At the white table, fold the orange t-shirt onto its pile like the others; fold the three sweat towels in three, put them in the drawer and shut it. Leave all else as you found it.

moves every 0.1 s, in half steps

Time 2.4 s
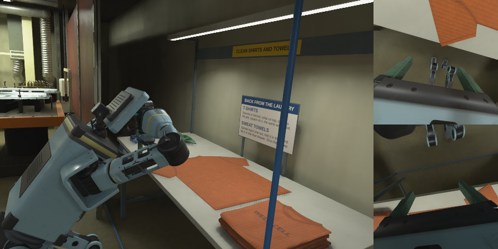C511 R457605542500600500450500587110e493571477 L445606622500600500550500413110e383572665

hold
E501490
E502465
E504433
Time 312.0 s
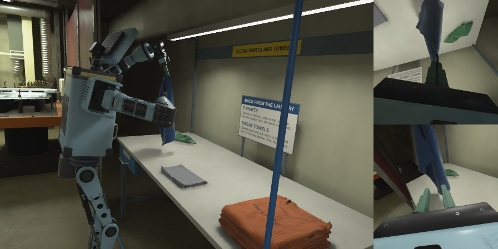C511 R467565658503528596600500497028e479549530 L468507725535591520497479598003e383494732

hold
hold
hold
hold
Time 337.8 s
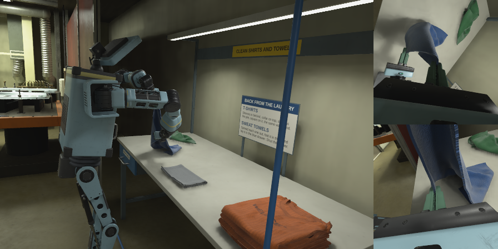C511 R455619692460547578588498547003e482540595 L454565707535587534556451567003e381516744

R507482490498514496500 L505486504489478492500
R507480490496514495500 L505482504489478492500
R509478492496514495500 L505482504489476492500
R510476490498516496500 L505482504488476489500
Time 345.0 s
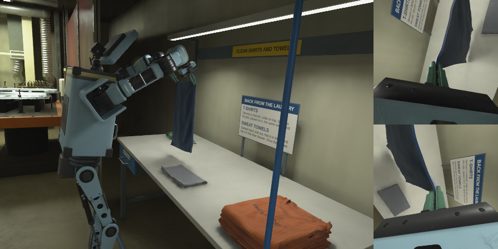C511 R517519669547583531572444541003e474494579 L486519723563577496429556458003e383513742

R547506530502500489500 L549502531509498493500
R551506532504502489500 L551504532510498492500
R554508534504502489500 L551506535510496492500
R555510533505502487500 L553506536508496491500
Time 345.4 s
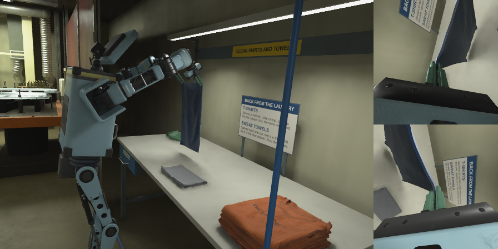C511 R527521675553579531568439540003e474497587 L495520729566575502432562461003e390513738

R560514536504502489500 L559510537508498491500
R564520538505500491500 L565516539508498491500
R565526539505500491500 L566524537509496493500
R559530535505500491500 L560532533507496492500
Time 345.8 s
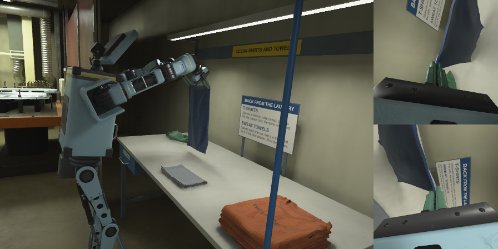C511 R542526683559574534564432537003e473504598 L510524738571570507436568463003e398515731

R536536521505500491500 L535536519506498494500
R509538508504500493500 L508540507505498496500
R478544490 L479544488
R459550476e524492435 L457554475501500498500
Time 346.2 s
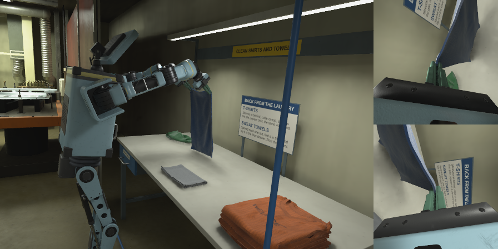C511 R542535683562571535561429535003e475508597 L511534738572568511439571464003e398520732

R453554470e521490433 L448556469
R454552473 L452552471e452518541
R455554474 L457552475499500502500
R457550475499500502500 L457552475498500503500
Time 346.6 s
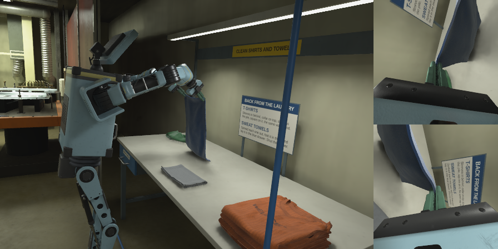C511 R532546678561571535561429535003e479506585 L501545732572568511439571464003e388525742

R459548476 L458552473
R459546476499500502500 L457548475499500502500
R459546476498500503500 L459546476501498503500
R461546475 L459544476
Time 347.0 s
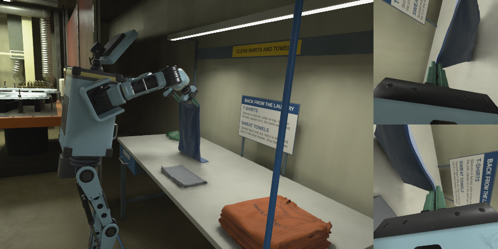C511 R523556673560572534563431536003e481508578 L492555727571569512438570464003e381529747

R463544476 L460544477499500502500
R464542479499500502500 L462544478498500503500
R463540480 L464538479e481508509
R466538480499500502500 L466536480501500503500
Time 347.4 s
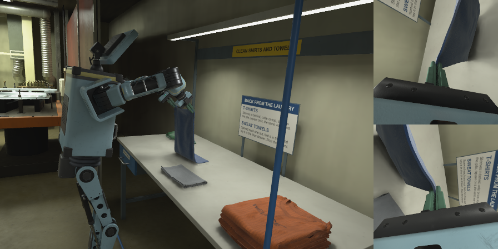C511 R515565668559573534563432536003e482510574 L484564722570571511437568463003e376533750

R467534481499500502500 L468534479499500502500
R469534482499500502500 L469536482
R473532482499500502500 L472530484499500502500
R476526486499500502500e501500494 L476524486
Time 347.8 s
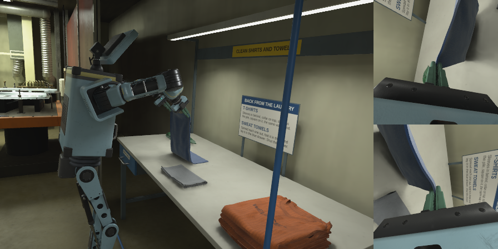C511 R509572664558574533564433537003e483512572 L477571719569572511436567463003e372536752

R485516491 L485514491
hold
hold
hold
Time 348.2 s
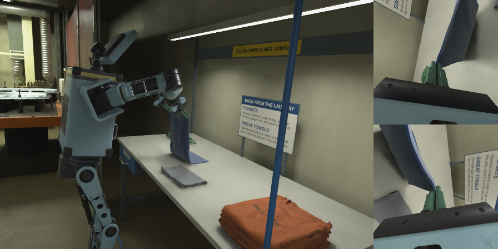C511 R507574663558574533564433537003e483512572 L476572718569572511436567463003e371537752

hold
hold
E500503
E500516
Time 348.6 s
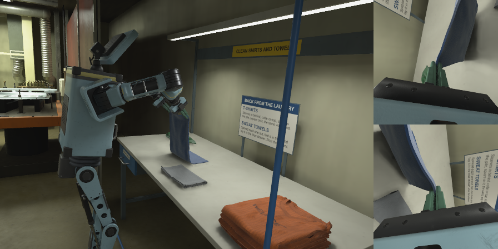C511 R507574663558574533565433537003e483512572 L476572718569572511436567463003e371537752

E500532
E500537
E500527
hold
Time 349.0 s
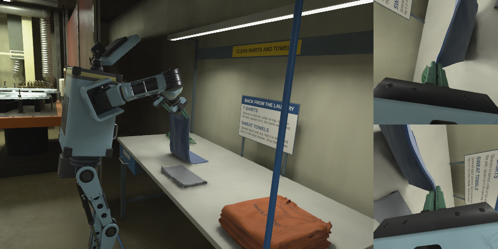C511 R507574663558574533565433537003e483512572 L476572718569572511436567463003e371537752

hold
hold
hold
hold
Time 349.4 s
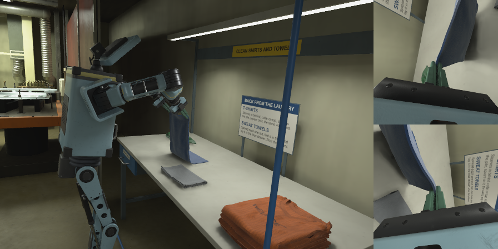C511 R507574663558574533565433537003e483512572 L476572718569572511436567463003e371537752

hold
hold
hold
R488512493499500502500 L488514493501498503500
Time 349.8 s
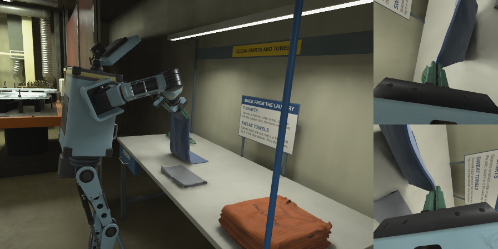C511 R507574663558574533565433537003e483512572 L476573718569572511436567463003e371537752

R474528485 L474528485500498504500
R467538481498500503500 L466536480498500503500e487510506
R466538480498500503500 L464538479498500503500e485510505
R464540479497500505500 L464540479497500505500e486514504
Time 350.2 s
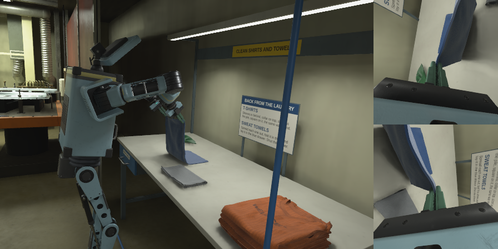C511 R500582659556576532566435538003e484514571 L469581714566574511434565462003e369539753

R462542478497500505500 L462542478497500505500
R459550476497500505500 L459550476497500505500e485538503
R457552475497500505500 L457550475497500505500e483556501
R455552474497500505500 L455550474497498505500e483566497
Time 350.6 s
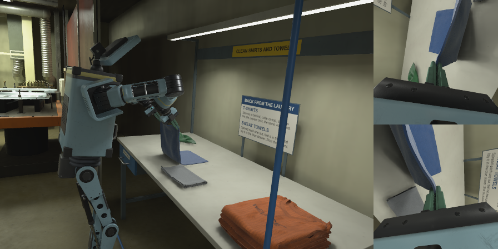C511 R492591655554579531568438539003e485518570 L461590709564577510432562461003e366547754

R455554474496500507500 L455552474499498506500e481568493
R454556473496500507500 L454554473498500508500e477568491
R454558473495500509500 L454556473495500509500e474566489
R450564470494500510500 L451562473494500510500e473570486
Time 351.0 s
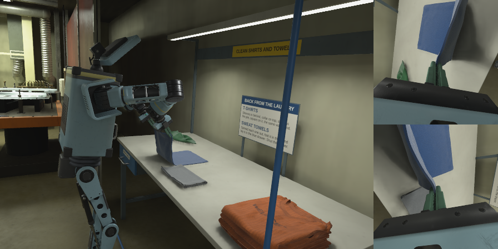C511 R481604648549583528572444541003e486525571 L449603703559581508428556459003e361561752

R450560470494500510500 L452560472494500510500e471568483
R452562472494500510500 L452562472494500510500e468566479
R454560473494500510500 L454560473495500509500e468554479
R450566470493500512500 L450564470494500510500e467554478
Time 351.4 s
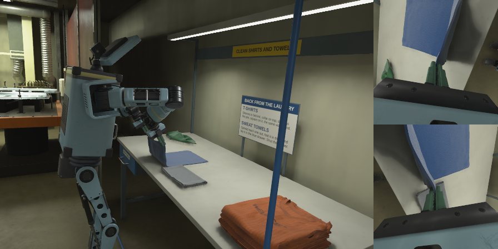C511 R470618642542587524576451543003e487533573 L439617697553585504424549457003e354575748

R450564470493500512500 L452562472493500512500e467548478
R452564472492500514500 L452562472493500512500e466548475
R454564473492500514500 L454562473493500512500e468540476
R455568474492500514500 L454566473492500514500
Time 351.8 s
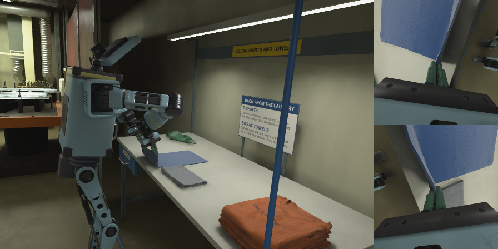C511 R460632636534592519580461546003e487543576 L429631691545589500420540454003e347585743

R457564475492498514500 L457564475491500515500
R455556474491500515500e493538508 L455558474491500515500
R454546473492500514500e493530508 L454548473492500514500e477520484
R452532474492500514500e495526504 L454532473492500514500e472524481
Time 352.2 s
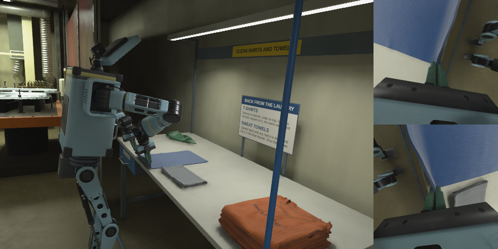C511 R452642631526596514583471548003e486551577 L420641686536593495417530452003e341589740

R450522470492500514500e496522502 L452522472492500514500
R448516469492500514500e496520502 L450514470492500514500
R450512470493500512500e495518501 L448512469493500512500
R452508471493500512500e495518501 L452508471494500510500e475512487
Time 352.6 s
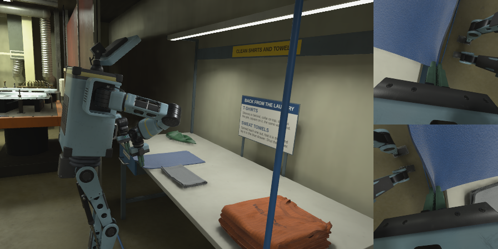C511 R440646624516598509585482549003e485556578 L408645679527596489415518451003e337592738

R455504474494500510500e496514502 L457504475494500510500e472518481
R471504483 L472502484e480514486
L491500495
hold
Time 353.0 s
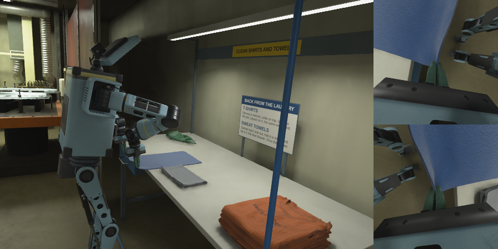C511 R434647621512599507586486549003e484558578 L403646676523596487414514450003e332595735

hold
hold
hold
R506484501498500503500 L505484503500500504500
R511468504497500505500 L510470506500500507500
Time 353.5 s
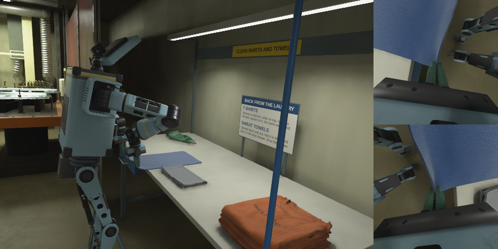C511 R435646622511599506586487549003e485557578 L404644676522597487414513450003e333594735

R515460506496500507500 L517462507502500508500
R517460507496500507500 L520460509501500510500
R520460509496500507500 L523462512500500512500
R525462513495500509500 L529464515498500511500
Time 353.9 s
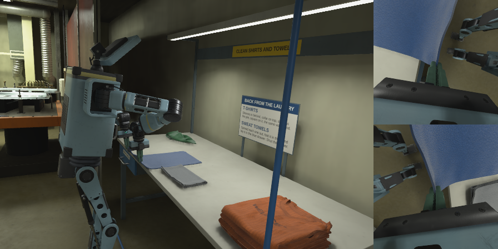C511 R439637623507600504587492549003e486549575 L408636678516598488413508450003e342594736

R533464515494500510500e505452487 L535464516498500511500
R538464518494500510500 L542464520496500511500
R543466521493498512500 L547468523493500512500
R549470524493500512500 L550472525493498512500
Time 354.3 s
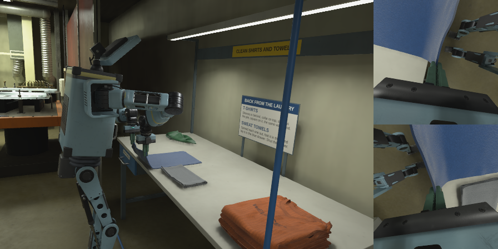C511 R445630626500600500587500550003e487539572 L415629681509598485413500451003e352592737

R552480526493500512500 L554482527493498512500
R553492524493500512500 L555492528493500512500
R555500525493500512500 L555500528494500510500
R556502526493500512500 L559502530494500510500
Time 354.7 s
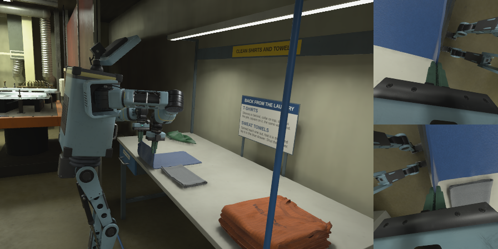C511 R458627632490599495586512549003e487537571 L428626688499598479414488450003e362590736

R555504528491500511500 L561504531496500511500
R555506528493500512500 L559506530495500513500
R554510527493500512500 L557510529493500512500
R550512525494500510500 L554512527494500510500
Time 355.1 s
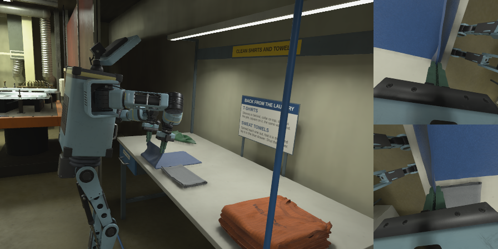C511 R470628638480597489585522548003e487541575 L441627694490596474415478452003e374588733

R547520523494500510500 L550520525494500510500
R544530524494500510500 L548528526494500510500
R542536523494500510500 L546534525494498510500
R539538521494500510500 L544538524497498510500
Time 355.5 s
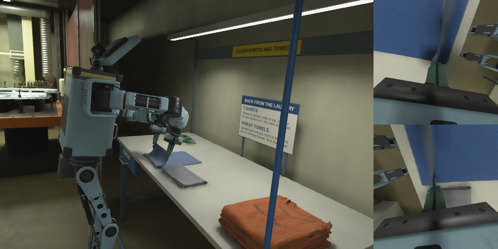C511 R480634643473595485582531547003e485548583 L451632699482593469418468453003e384585728

R538538518493500508500 L541538522497500510500
R535536516493500508500 L535536519495500509500
R529534515495500509500 L531536518495500509500
R525534513495500509500 L528536516495500509500
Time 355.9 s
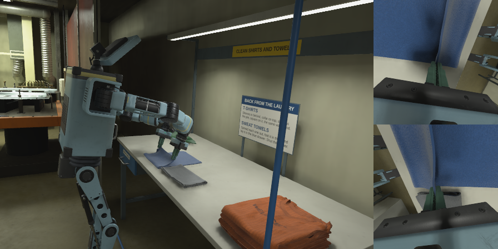C511 R487641647466592481580539546003e480556594 L459640703475591465420461454003e395581720

R522532510496500507500 L525532513498500508500
R520528509497500505500 L521528512499500506500
R511518504498500503500 L511518509
R503506502
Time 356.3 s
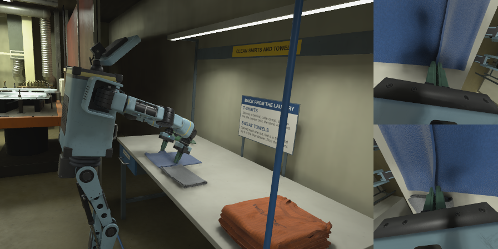C511 R491647648462590478578544545003e474563603 L463646705472589464422457455003e405576711

L499502502
hold
L500500500499500502500
hold
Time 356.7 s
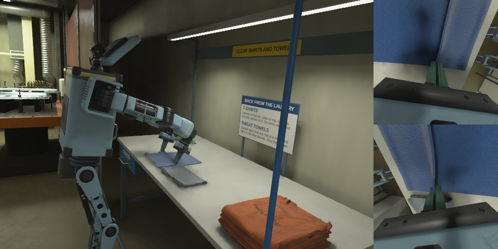C511 R491647649462590478578544545003e474564603 L463646705472589464422457455003e406576711

hold
hold
R500500500500500500513 L500500500500500500513
hold
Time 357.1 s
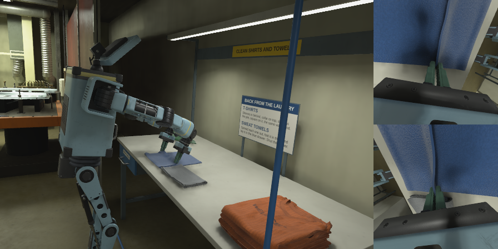C511 R491647649462590478578544545003e474563603 L463646705471589464422456455013e406576710

hold
hold
hold
hold
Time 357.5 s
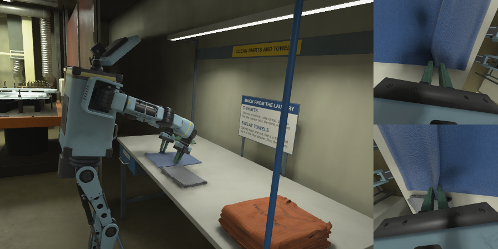C511 R491647649462590478578544545016e474563603 L463646705471589464422456455016e406576710

hold
hold
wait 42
R500500500500500500508 L500500500500500500508
R502498501 L502498501
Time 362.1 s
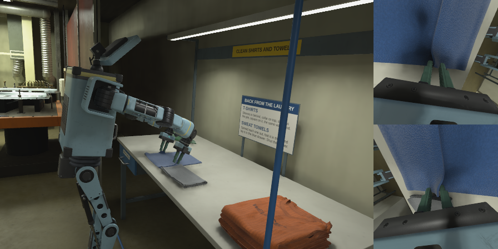C511 R491647649462590478578544545021e474564603 L463646705471589464422456455018e406576710

R509492505500500500507 L509492505501500498510
R521480512502500497500 L522480513502500497500
R529472517505500491504 L533470519507500492504
R535468519508500486500 L537466520513502489500
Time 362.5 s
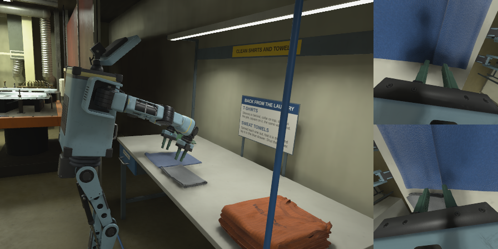C511 R496642651466592481580539546032e474562605 L468641708475591467420461454032e410571708

R537470520510500483505 L536470521517502487505
R539472521512500479500 L538474518519502483500
R540476519513500478500 L539478516522504483500
R540480519513502478500 L537480515522506483500
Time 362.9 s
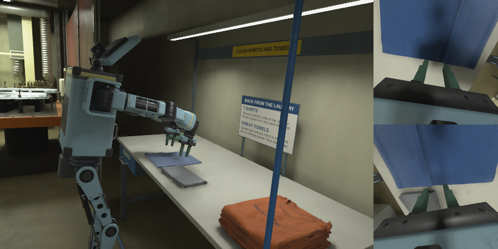C511 R505637655481597489585522548037e478555601 L477636712485597482415478452037e409569711

R539482521512504479503 L537482515522506483503
R534486520510506478500 L533486515519506483500
R531490518509506480500e508476491 L530488513518506485500
R528492516510504483500e507480492 L524492510515506486500
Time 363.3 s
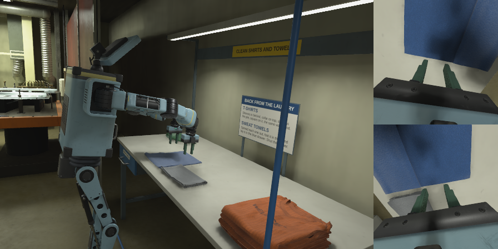C511 R512634659495600497589505546040e480551599 L484633715496600496412495454040e409568713

R521494512508502486500 L519496507511504490500
R510496506 L510498503506502494500
hold
hold
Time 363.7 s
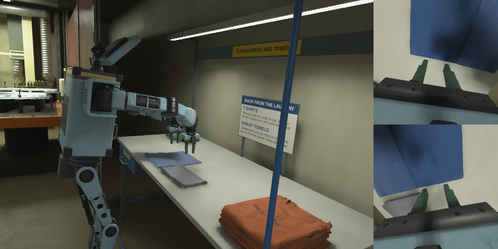C511 R514634661500600500589500546040e480549598 L485633715500600500411500455040e408568714

R500500500
R503496499 L500496500
Le500504507
R500496500e515496490 L502496501e499512518
